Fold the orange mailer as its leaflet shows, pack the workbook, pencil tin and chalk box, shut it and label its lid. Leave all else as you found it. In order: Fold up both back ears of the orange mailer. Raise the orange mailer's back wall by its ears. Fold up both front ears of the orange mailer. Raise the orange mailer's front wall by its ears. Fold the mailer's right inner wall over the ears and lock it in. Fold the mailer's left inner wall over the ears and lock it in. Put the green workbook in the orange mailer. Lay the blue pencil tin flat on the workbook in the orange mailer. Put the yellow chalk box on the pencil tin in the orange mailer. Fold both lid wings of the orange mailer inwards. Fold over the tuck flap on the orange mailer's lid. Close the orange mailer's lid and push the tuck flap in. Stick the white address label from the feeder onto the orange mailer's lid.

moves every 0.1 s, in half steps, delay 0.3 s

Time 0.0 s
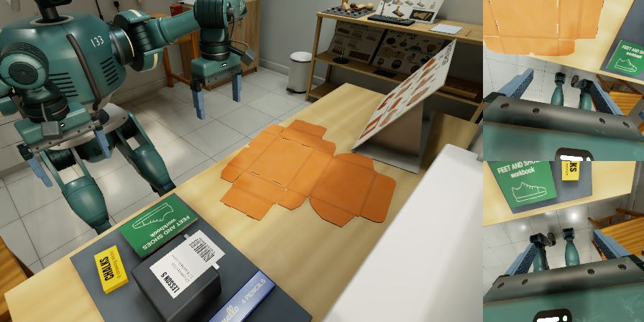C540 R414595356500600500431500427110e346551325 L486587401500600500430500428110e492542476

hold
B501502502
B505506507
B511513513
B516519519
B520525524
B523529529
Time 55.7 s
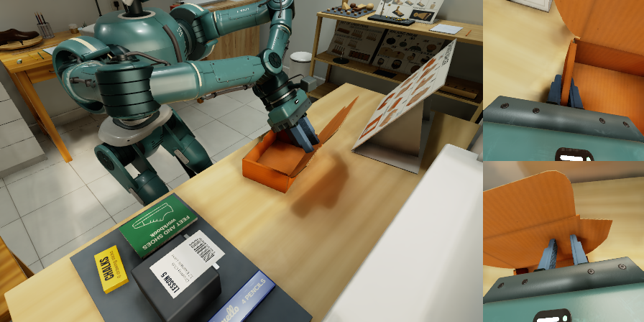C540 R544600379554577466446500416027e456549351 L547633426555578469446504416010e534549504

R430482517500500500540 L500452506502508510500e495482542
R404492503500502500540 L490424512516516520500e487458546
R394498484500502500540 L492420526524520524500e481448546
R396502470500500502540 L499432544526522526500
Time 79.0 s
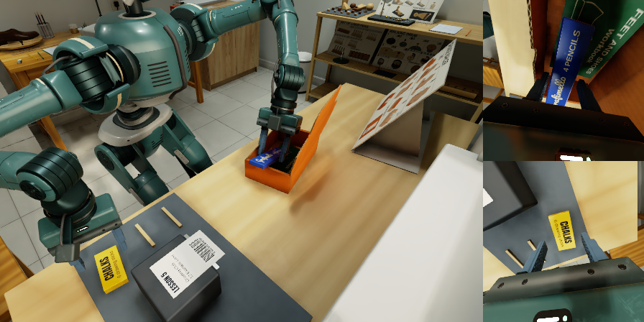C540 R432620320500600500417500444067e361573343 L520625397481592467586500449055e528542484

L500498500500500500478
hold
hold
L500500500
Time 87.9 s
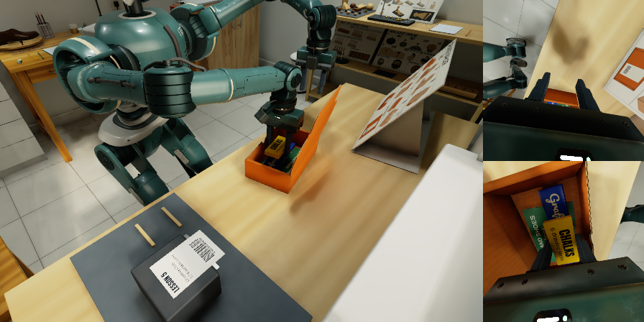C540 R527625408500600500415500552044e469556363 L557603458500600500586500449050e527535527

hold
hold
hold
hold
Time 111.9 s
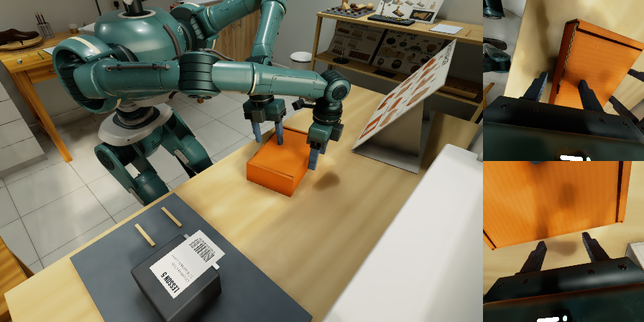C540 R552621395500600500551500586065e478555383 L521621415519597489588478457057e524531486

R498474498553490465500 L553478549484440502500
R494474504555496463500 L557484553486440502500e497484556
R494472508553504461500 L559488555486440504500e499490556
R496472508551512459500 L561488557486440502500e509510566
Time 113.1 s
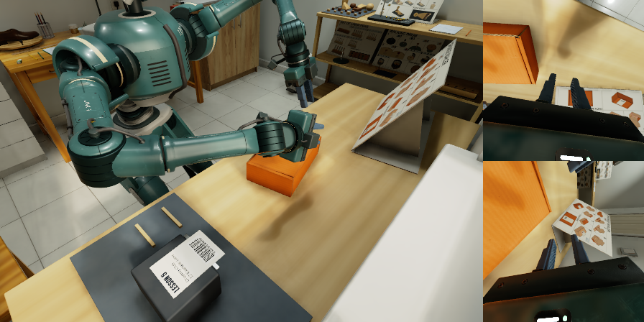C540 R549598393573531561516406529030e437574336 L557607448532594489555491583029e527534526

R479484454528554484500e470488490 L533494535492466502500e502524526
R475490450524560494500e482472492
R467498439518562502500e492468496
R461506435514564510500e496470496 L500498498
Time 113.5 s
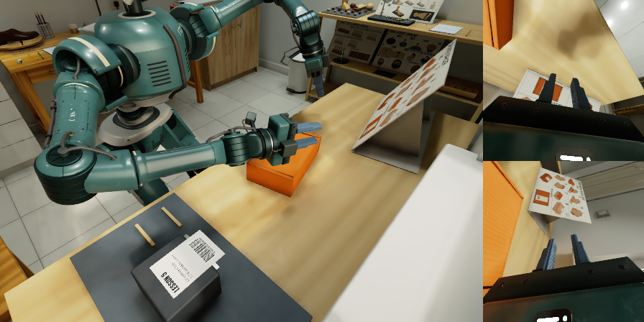C540 R545593384595506532506400500030e427575333 L568604459534594493520500598029e526538534

R455512439510562516500e502478498 L500500500
R449516441508562522500e512480502 Le500498498
R445518445504558528500e518476504 Le500498498
R443520451501552536500e524472508 Le500500500
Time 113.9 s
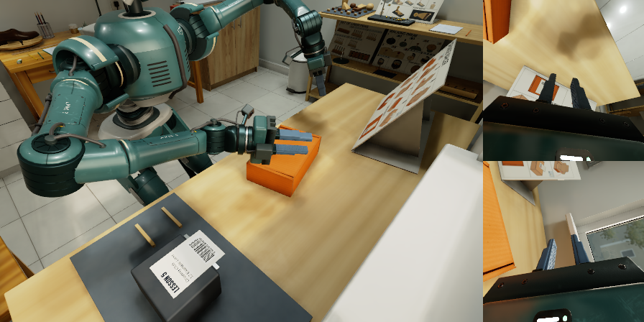C540 R536594371598511486509402485030e425570332 L568604459534594493519500598029e526538533

R445520457499548538500
R449518463499542534500
R470510480500524522500
hold
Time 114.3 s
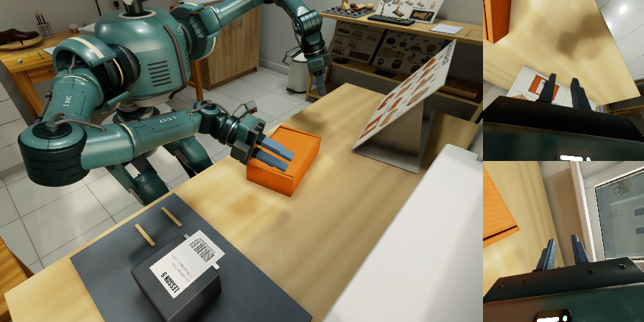C540 R523598360580534450525406477030e429564333 L568604459534594493520500598029e526538533

hold
hold
hold
hold
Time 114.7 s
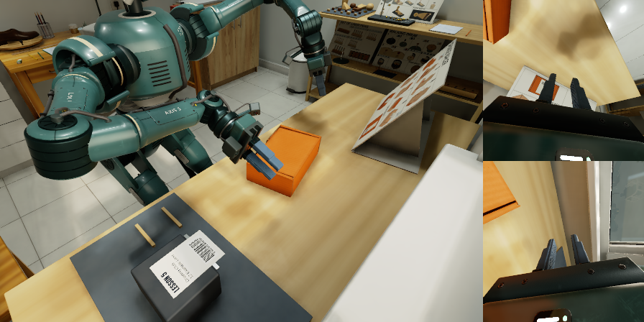C540 R519600357570541442532409474030e431563334 L568604459534594493520500598029e526538533

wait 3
B499500496
R500500502 B497502484
B495504467
B492506452
B490508441
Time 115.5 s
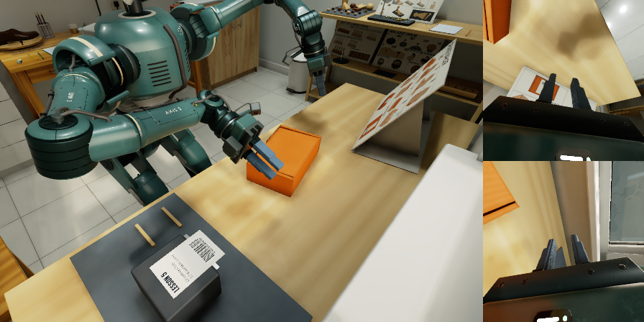C540 R518599356570541441531409473030e429563334 L568604458534594493521500598029e527538532

B489509436
B489508436
B490507441
B492506451
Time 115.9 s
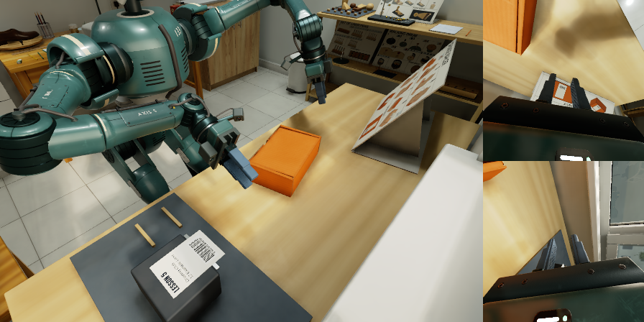C540 R498599347560541431527409469030e405563339 L563604439532594488535500594029e535538517

L500500500498500500500 B494505463
B497503480
hold
hold
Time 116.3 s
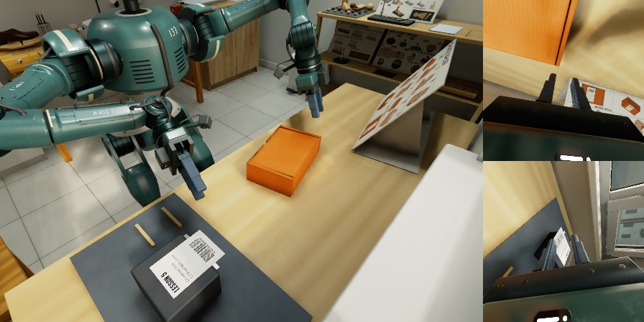C540 R476599341548541422521409465030e384563348 L555604420530594483551500586029e540538504

hold
L500500500
hold
hold
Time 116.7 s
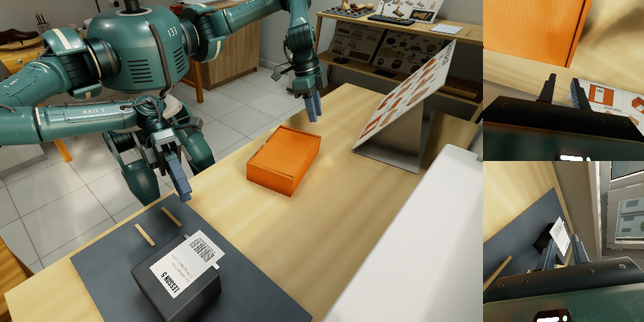C540 R473599340546541421520409464030e383563348 L554604418529594481552501585029e541538503

R506526488484500490492
R512552476466500481500
R514560472460500477500
R516552472462500477500
R523540464474500486500e528536504
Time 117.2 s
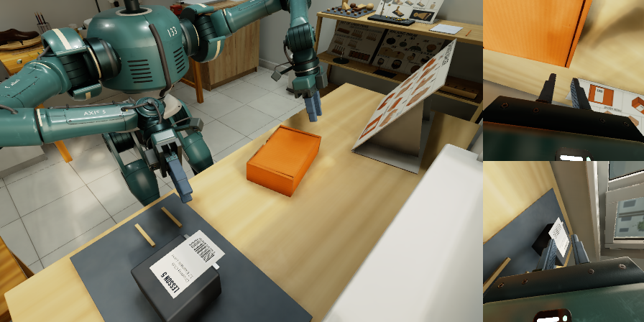C540 R474603338547532418516405472022e384569348 L554604418529594481552501585029e541538503

R527524456488498494500e518512502
R523512462e514502502
R512506474500500500478
R506502486
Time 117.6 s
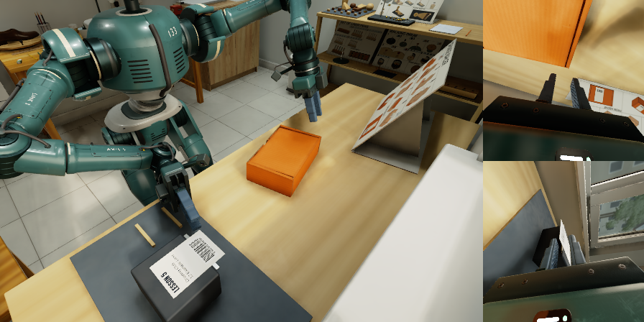C540 R477613332549507413504400494022e389577349 L554604418529594481552501585029e541538503

R504500496
hold
R500500500
hold
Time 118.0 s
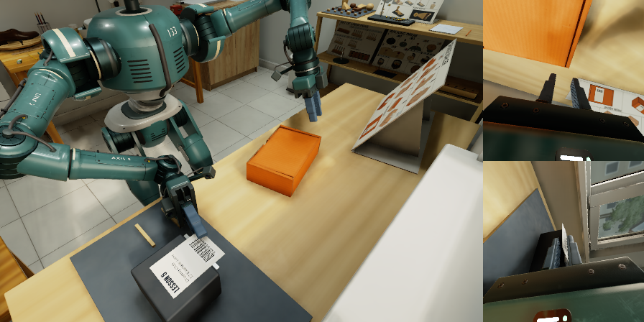C540 R481614325550505414502400496005e391577349 L554604418529594481552501585029e541538503

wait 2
R500500500
R504484504
R512464512502498500500
R532444530504488502500
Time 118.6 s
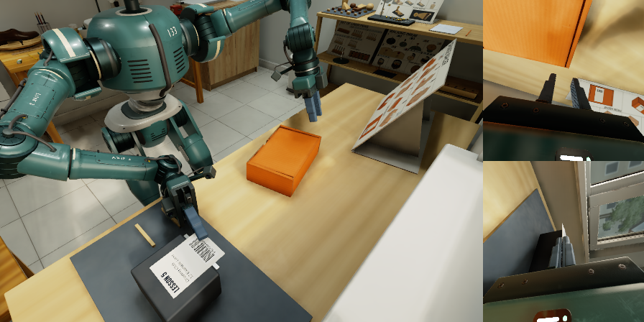C540 R481614325550505413503400496000e391577349 L554604418529594481552501585029e541538503

R547436543506476506500
R559450557512462512500e496448496
R567470567514450514500e492450498 Le500500502
R567482575514444512500e490464500
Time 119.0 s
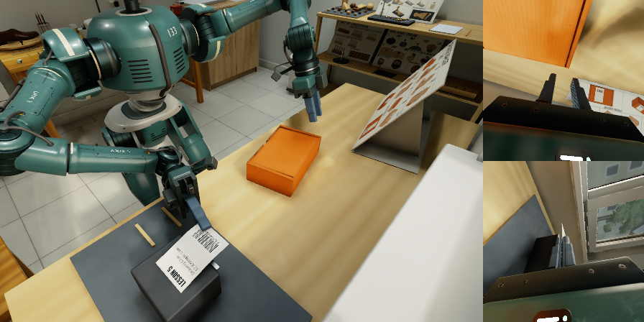C540 R484607329553507415504400494000e391574349 L554604418529594481552501585029e541538503

R563488581514442510500e490470500
R557494585512442508500
R553496587512440506500
R547498589512440502500
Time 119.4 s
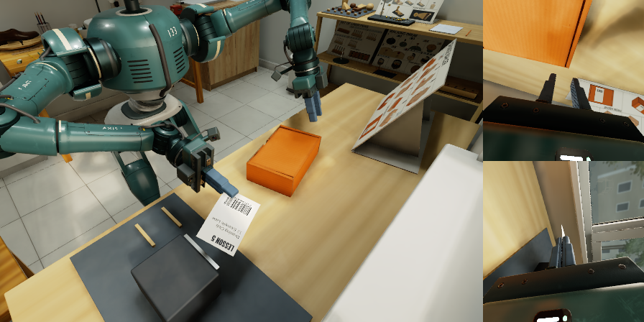C540 R500599345580521444517402488000e390563349 L554604418529594481552501585029e541538503

R539500591512440498500
R533506593510440496500
R529508592510440494500 L496500494500500500483
R523514592510440490500 L483504466
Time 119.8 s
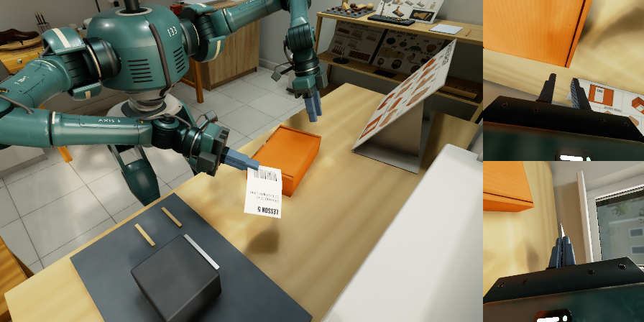C540 R511598364595527485526404490000e391562349 L554604418529594481552501585029e541538503

R515522588510442486500 L467506435
R509538584512444484500 L457510421502498500500
R503548578512446482500 L457510421
R497548564510456482500 L459508423
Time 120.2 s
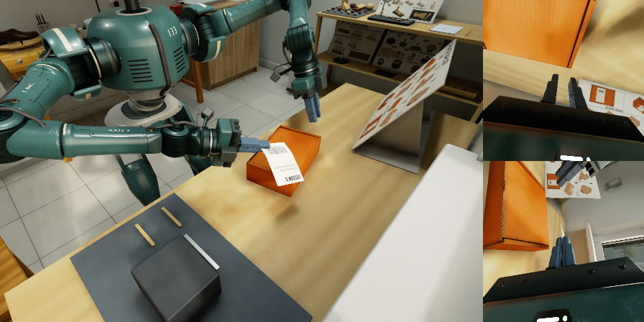C540 R517600385593521531524403494000e395576350 L551605413529594481553501585013e540537495

R495542548508468486500 L461508427
R498524526504482492500 L475504456500500500500
hold
R500500502
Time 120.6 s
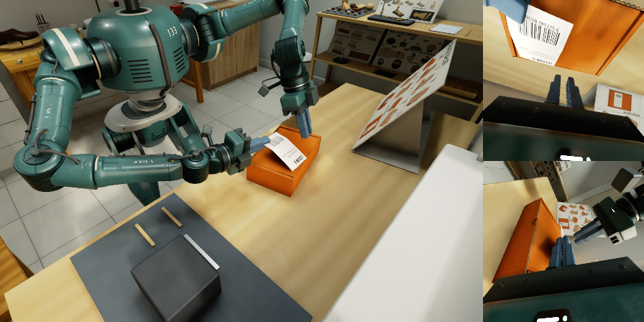C540 R517610400577506563513401493000e402596356 L542607396530594482552500586012e536538476

hold
hold
L500500500
R502500500 L502506502500500500517
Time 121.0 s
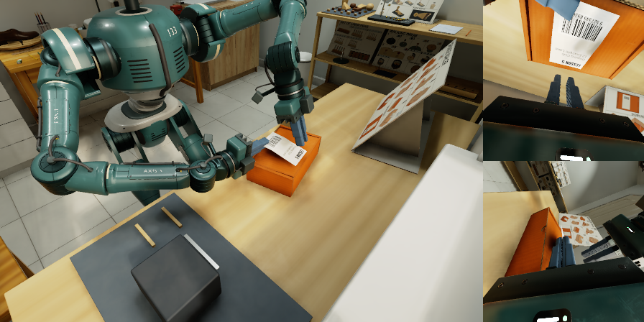C540 R517611403574504567511401493000e403597357 L540607392530594482552500586012e535538475

R504500500500496500500 L502516504e500500502
R504504500 L504526506500502500500
R502510500500498502500 L502532502
R500512500 L500538500
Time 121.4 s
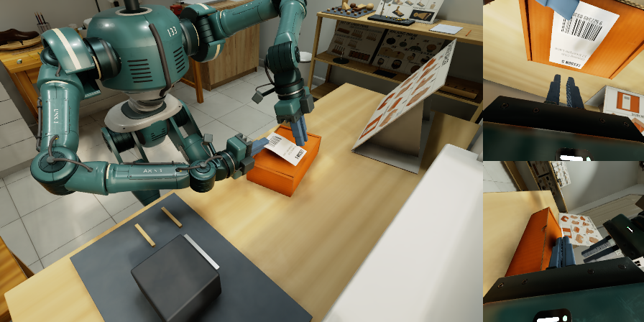C540 R517611402574504567512401493000e403597357 L540608392530594482552500586022e535538475

R500510500 L500542500
R500508500 L500538500
R502502500 L500530500
R500496500500500498514 L500520500
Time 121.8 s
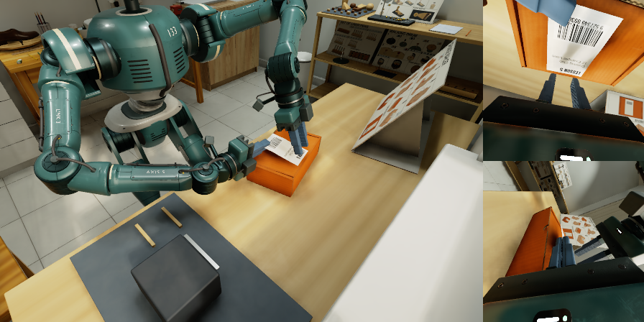C540 R518613402573504569513401493000e404598357 L540615393529594482553500585029e536541474

R500490500 L500520500
R498492498
R494496490
R484498482
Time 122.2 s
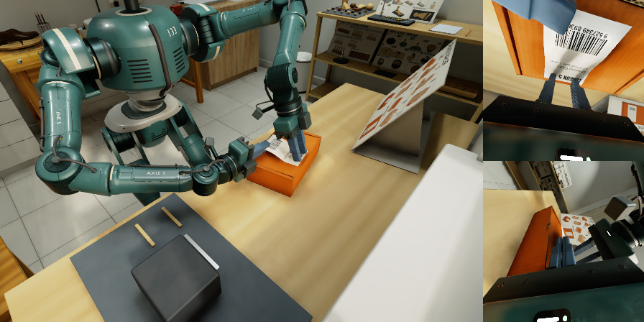C540 R518614402573504569512401493004e404598358 L540619393530594482553500585030e536543473

R472498472
R465494463 L500510502
R461484459 L498490502
R459468455 L484478512
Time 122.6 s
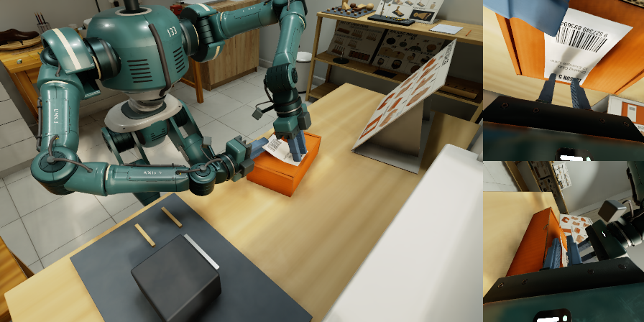C540 R515612400573504568512401493014e400597356 L540619393530594482553500585030e536543473

R457452461 L462478523
R461442463 L456500527e498482512
R468440470 L470528520
R478454480 L486534510
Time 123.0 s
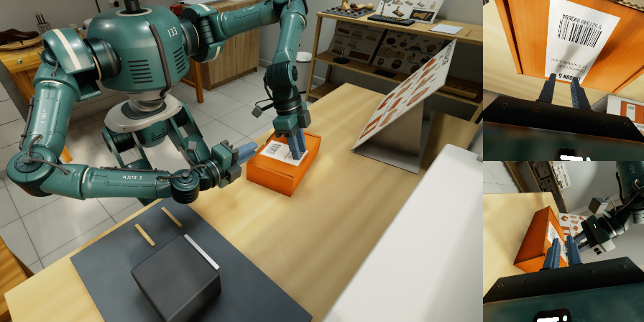C540 R507608392573504568512401493014e393594353 L539617394530594482553500585029e536541474

R490478490 L494524504
L496508502
L496488504
L482476510
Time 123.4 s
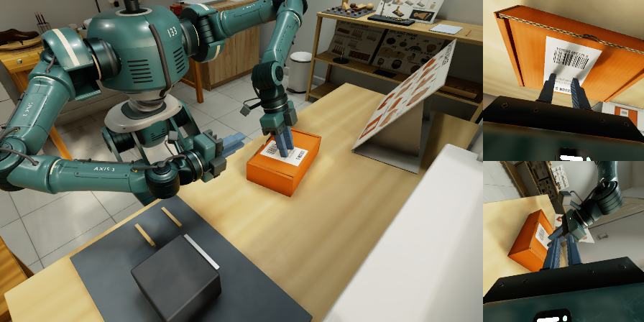C540 R499596385573504568512401493014e385586351 L532619398530593481553500585030e536540475

L464476521
L458500525
L472528520
L486538510
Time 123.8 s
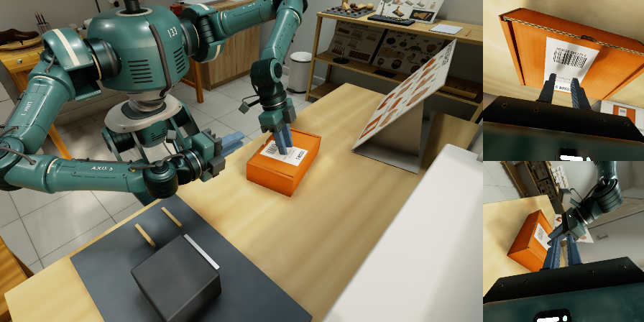C540 R500596385573504569512401493014e385586351 L529616399530594482553500585029e536538477

L494528504e498506490
L496510502
L496488502502500504500
L502462514
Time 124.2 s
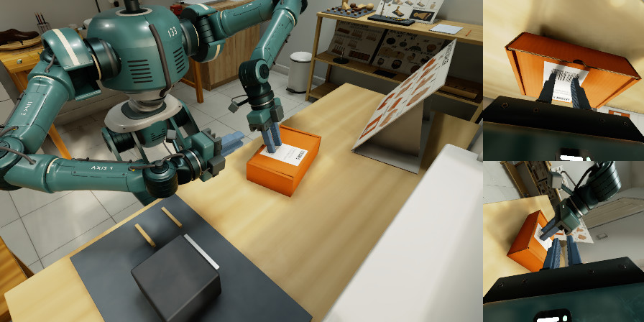C540 R499596385573504569512401493014e385586351 L524620403530593481552500585030e536538476

R500498502 L516440532
L523436548
L527442554
L529446558e505484578
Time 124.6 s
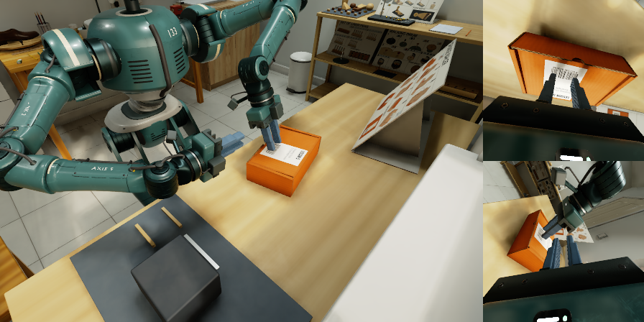C540 R500596385573504569512401493014e385586351 L524614405529594482552500585029e536535482

L531452562e503490580
L535458567e503500584
L537462567
L527472550
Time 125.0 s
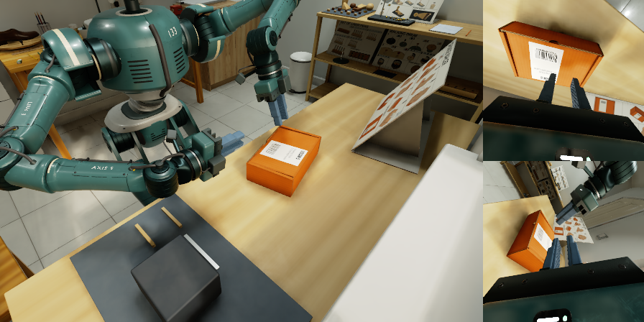C540 R500596385573504569512401493014e385586351 L530601417529594482552500585029e538532500

L512486522
L502498504
hold
hold
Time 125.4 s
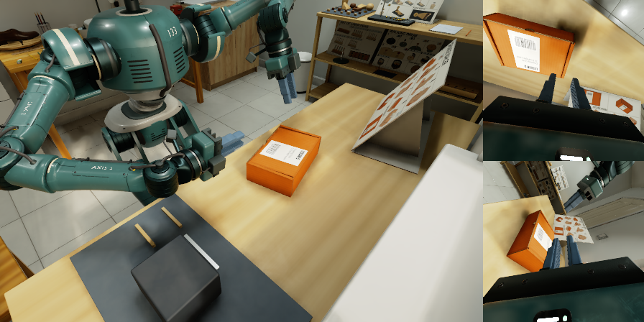C540 R500596385573504569512401493014e385586351 L537594430529594482552500585029e538534513

hold
hold
hold
hold
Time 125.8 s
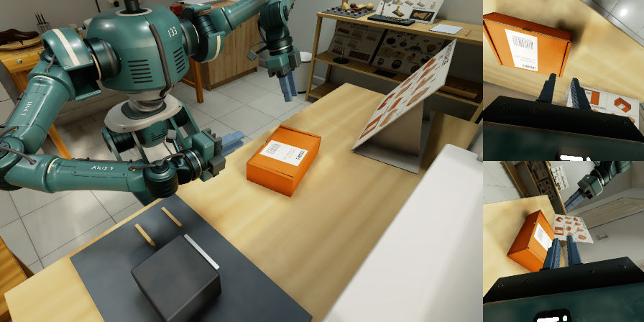C540 R500596385573504569512401493014e385586351 L537594430529594482552500585029e538534513

hold
hold
hold
hold
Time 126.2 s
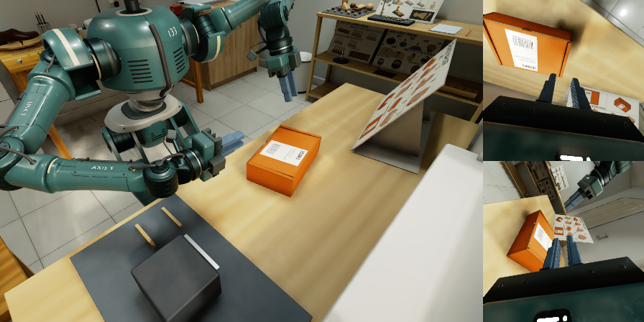C540 R500596385573504569512401493014e385586351 L537594430529594482552500585029e538534513

hold
hold
hold
hold
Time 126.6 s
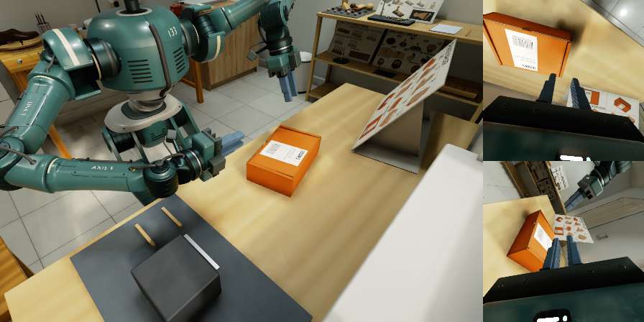C540 R500596385573504569512401493014e385586351 L537594430529594482552500585029e538534513

done
